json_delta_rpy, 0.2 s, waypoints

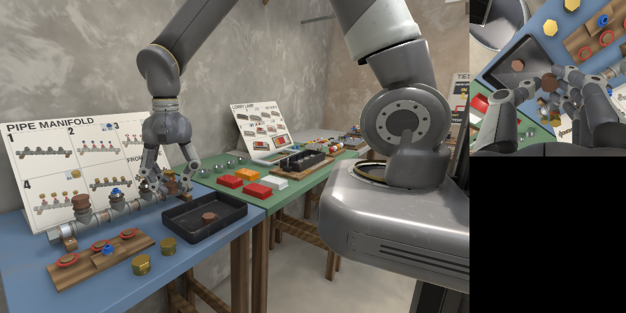R 520 87 974, 1 0 -100, 83 55 1, 28, tips 0 -23 175, 30 15 176, 0 28 179, -30 15 176. Base. Camera 119 510 1199, 45 -85 -27, -88 -47 -1

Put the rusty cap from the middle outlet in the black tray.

{"arm": {"position": {"x": -25.4, "y": -10.1, "z": -20.1}, "rotation": {"roll": -0.1, "pitch": 0.5, "yaw": -24.5}, "grip": 0.09, "thumb": {"thumb_x": 0.0, "thumb_y": 9.8, "thumb_z": -3.5}, "index": {"index_x": 0.0, "index_y": -0.1, "index_z": 0.0}, "middle": {"middle_x": 0.0, "middle_y": -16.3, "middle_z": -4.5}, "ring": {"ring_x": 0.0, "ring_y": 0.8, "ring_z": 0.1}}, "base": {"forward": 0.1, "left": 0.0, "turn_left": 0.0}}
